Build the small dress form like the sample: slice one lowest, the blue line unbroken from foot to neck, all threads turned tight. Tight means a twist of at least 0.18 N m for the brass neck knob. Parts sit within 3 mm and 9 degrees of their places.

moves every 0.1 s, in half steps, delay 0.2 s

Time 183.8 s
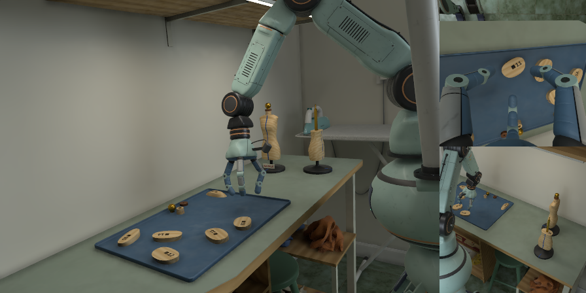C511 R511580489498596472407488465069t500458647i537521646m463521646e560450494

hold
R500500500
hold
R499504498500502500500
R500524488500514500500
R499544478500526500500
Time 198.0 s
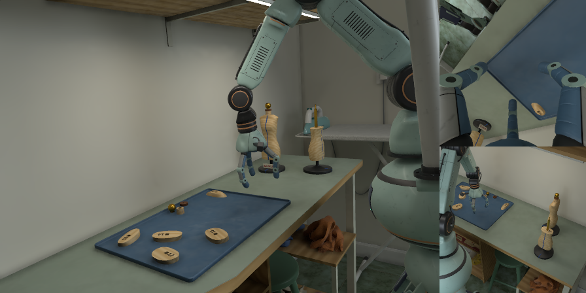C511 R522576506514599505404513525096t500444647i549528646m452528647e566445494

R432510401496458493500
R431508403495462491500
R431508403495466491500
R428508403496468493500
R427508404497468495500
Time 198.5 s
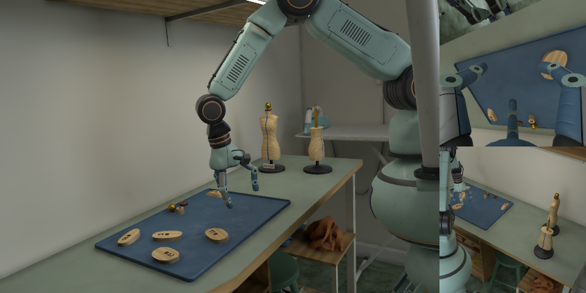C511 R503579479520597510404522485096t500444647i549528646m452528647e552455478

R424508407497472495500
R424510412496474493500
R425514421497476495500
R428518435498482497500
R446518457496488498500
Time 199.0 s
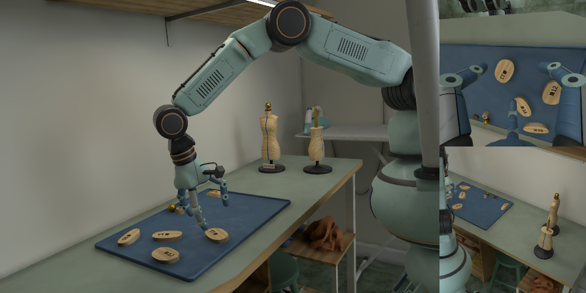C511 R483581453524596514414528458096t500444647i549528646m452528647e541473463

R466514480497492499500
R484506496
R496502500
hold
hold
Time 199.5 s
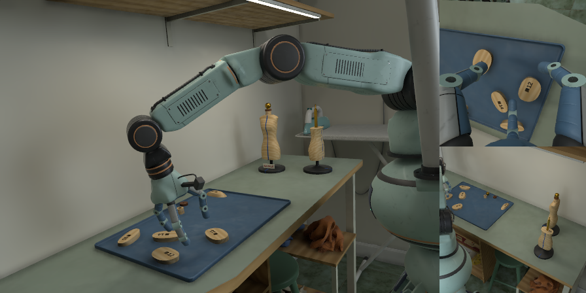C511 R473585445525596515418529450096t500444647i549528646m452528647e535492456

B501501500
R500500500 B508505500
B519512500
B527517500
B526516500
B516510500
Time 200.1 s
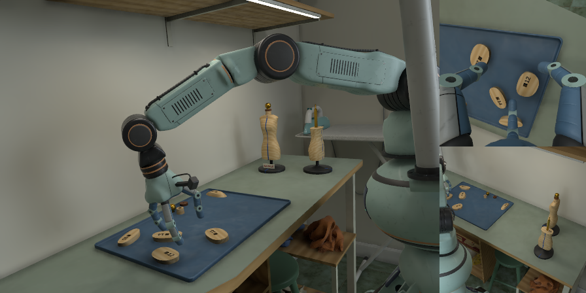C511 R467584445524596515418528450096t500444647i549528646m452528647e531492456

hold
hold
hold
hold
hold
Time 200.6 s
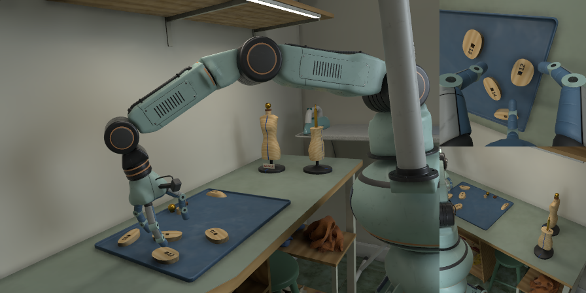C511 R460584445524596515418528450096t500444647i549528646m452528647e522492457

hold
hold
R508524507
R517548513
R515552514
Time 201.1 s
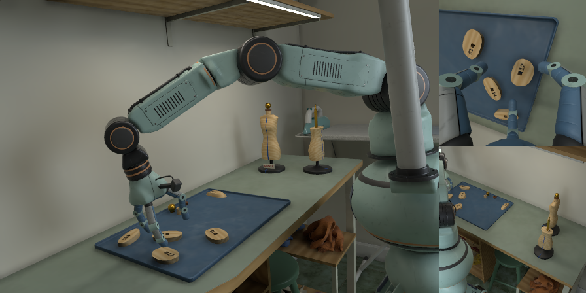C511 R460585445524596515418528450096t500444647i549528646m452528647e522492457

R509544508
R506536503
R503524501
R500514500
hold
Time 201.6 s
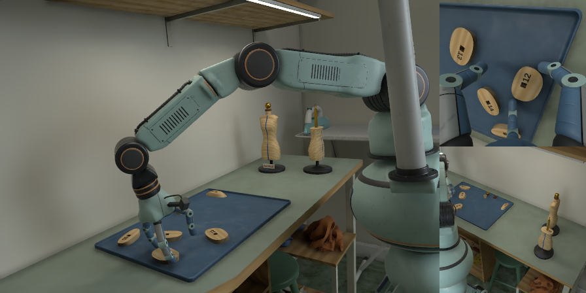C511 R463597448525596515418529450096t500444647i549528646m452528647e521495458

R499502498
hold
Rt500512500i489494500m510495500
hold
Rt500511500i489494500m511495500
Rt500499500i498500500m502500500
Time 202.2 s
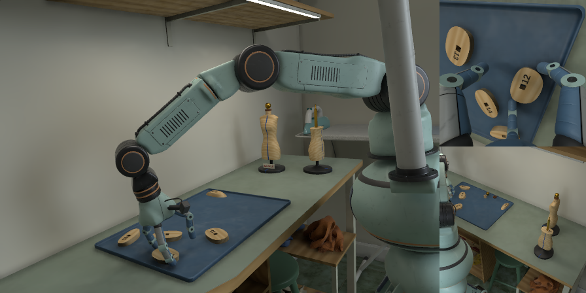C511 R463599448524596515418528451087t500449647i545525646m455526647e521496457

Rt500500499i494498499m507498499
Rt500501499i493498499m508497499
hold
Rt500501500
hold
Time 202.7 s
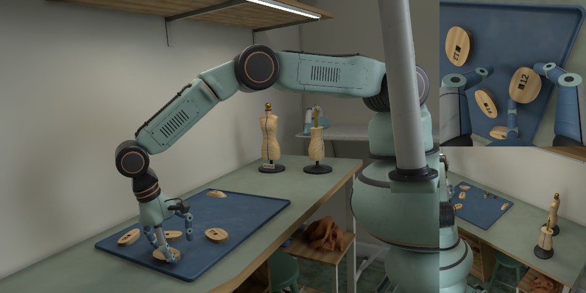C511 R463599448524596515418528450079t500455646i543522646m456523647e521496457

hold
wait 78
R500484500
R504464502
R523442512502508503500
R545426523506518506500
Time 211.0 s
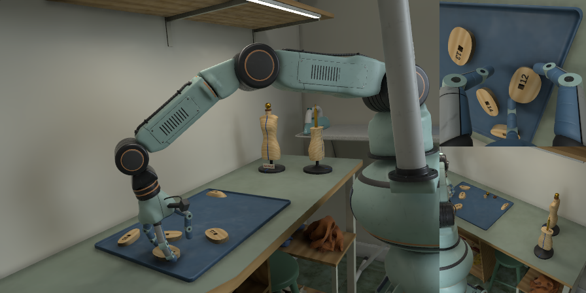C511 R463596448524596515418528450079t500456646i543522646m456523646e521495458

R571428536508532509500
R590442548509546511500
R596454556510552513500
R596460560510554513500
R592464560510556513500
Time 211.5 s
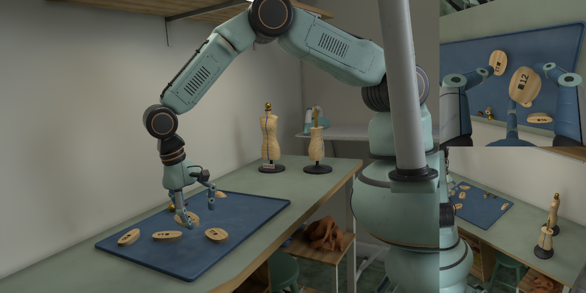C511 R477581455520597514407524472079t500456646i543522646m456523646e531467464

R586468562510556513500
R582470564508556514500
R579470566508554514500
R574470568507554512500
R569472569505556513500
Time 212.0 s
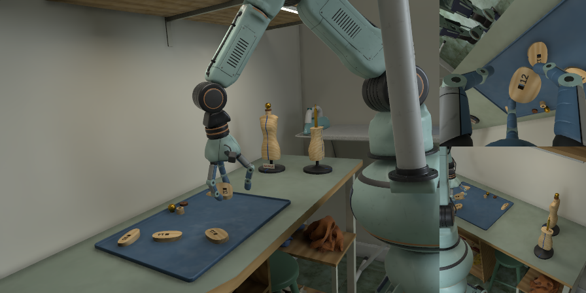C511 R504570474513598513405508530079t500456646i543522646m456523646e550445474

R563472570505556513500
R560472572505556513500
R558472573503554514500
R556472574502554512500
R552472574502556512500
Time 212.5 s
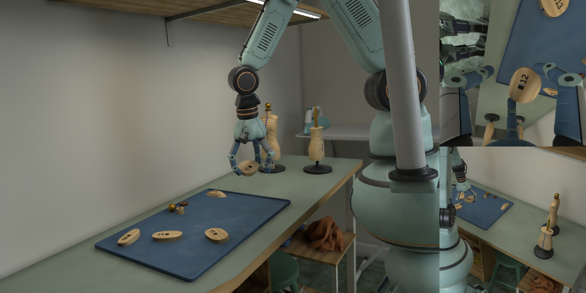C511 R522563494505599512434495575079t500456646i543522646m456523646e569432483

R550472575501556513500
R550472575500554512500
R550472575500554512500
R549470578498556513500
R549468578498556513500
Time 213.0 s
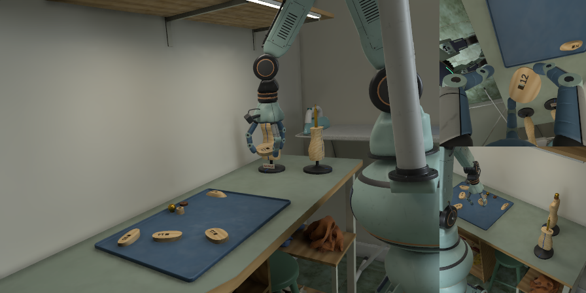C511 R536555515498599510482490598079t500456646i543522646m456523646e586426487

R551470577497554511500
R551470577497554511500
R550468580497556511500
R550468580495556512500
R553468580493556511500
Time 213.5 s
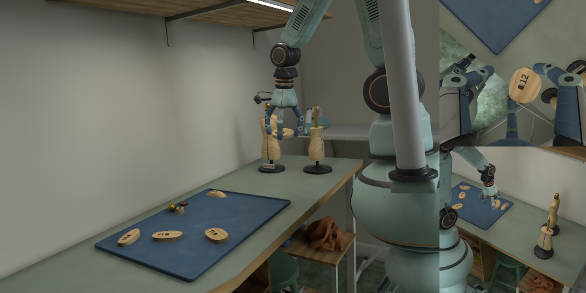C511 R549546537491599509535495593079t500456646i543522646m456523646e597423486

R557466583493554511500
R557466583493554511500
R559466584492554509500
R561464587490554510500
R563464591490556510500
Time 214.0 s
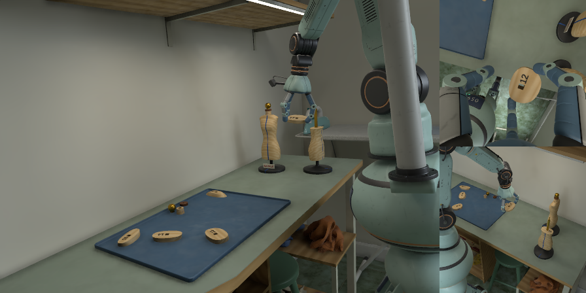C511 R565537559483598508578509562079t500456646i543522646m456523646e599423488

R564466592489554509500
R564468592489552509500
R565472594489550509500
R565474594489546509500
R560480590489540509500
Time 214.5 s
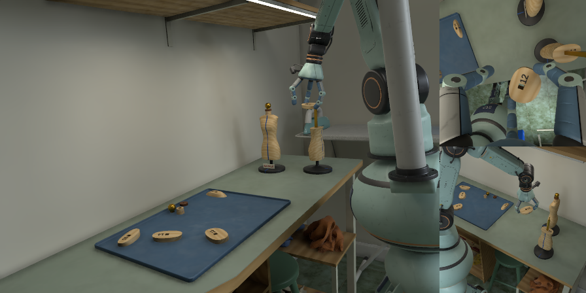C511 R582527585477597507597522514079t500456646i543522646m456523646e600426502

R550486580491534508500
R536494560495524503500
R523498535498514501500
R509500516
R502500503500502500500
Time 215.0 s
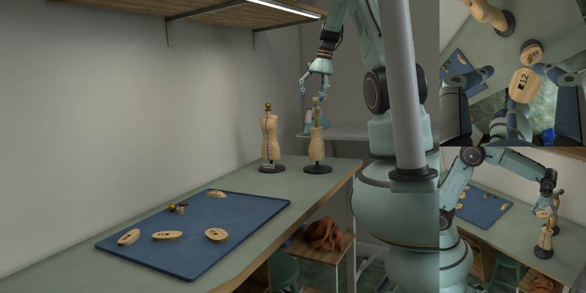C511 R595523605472596505594528482079t500456646i543522646m456523646e606433520

hold
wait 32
R498498501
R498496501e500512496
R500498500e500524491
Re499532489
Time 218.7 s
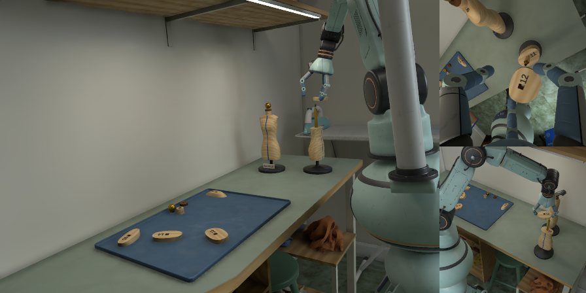C511 R596523607472596506594528479079t500456646i543522646m456523646e606434521

R502496499e499530489
Re500524493
R498502501
hold
hold
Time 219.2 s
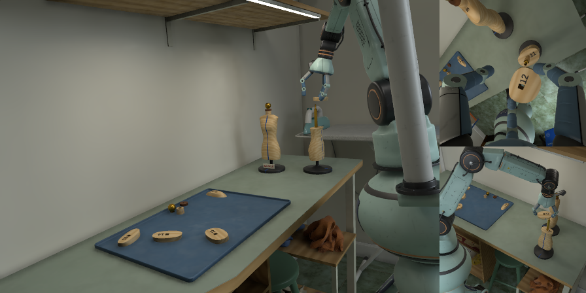C511 R596523606472596506594528479079t500456646i543522646m456523646e606441519

hold
R500500500
hold
hold
hold
hold
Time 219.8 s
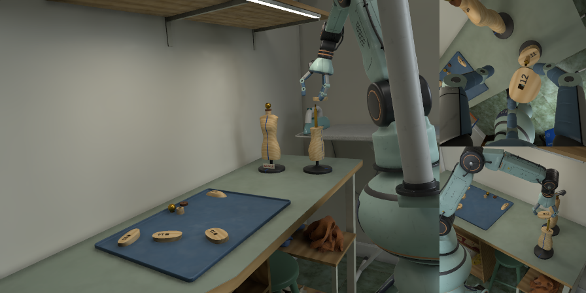C511 R596523607472596506594528479079t500456646i543522646m456523646e606442519

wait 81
R494506526501504497500
R489510550499506494500i493499500m507499500
R489514545t500499500i495500500m505500500
R493512525t500498500i497501500m504500500
R499512505m503500500
R500516500m504500500
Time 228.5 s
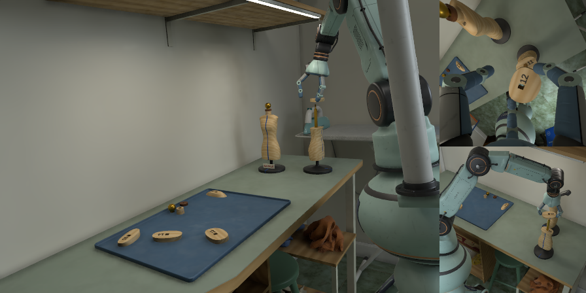C511 R594525614475597506594526477079t500456646i543522646m456523647e606446526

R500522500i495501500m505500500
R499526503t500492501i501504501m499504500
R500524500t500491501i504506501m497505500
R499518498501500497500i504505500m496506500
R495512499500494484500m497503500
